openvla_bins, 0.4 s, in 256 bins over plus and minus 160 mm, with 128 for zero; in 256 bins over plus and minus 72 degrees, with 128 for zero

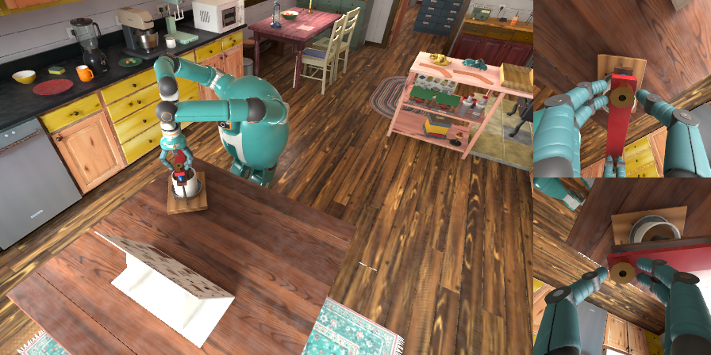R -379 -172 1255, -3 75 66, 15 66 -74, 38, tips 0 -28 145, 12 28 147, -12 28 147. L -339 -45 1119, -4 74 68, -96 16 -23, 38, tips 0 28 145, 12 -28 147, -12 -27 147. Base. Camera 1898, 3 -74 -67

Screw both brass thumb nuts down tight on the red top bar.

127 128 128 130 68 75 78 128 128 128 128 128 128 128 128 128 128 129 128 131 70 74 77 128 128 128 128 128 128 128 128 128 128 128 128
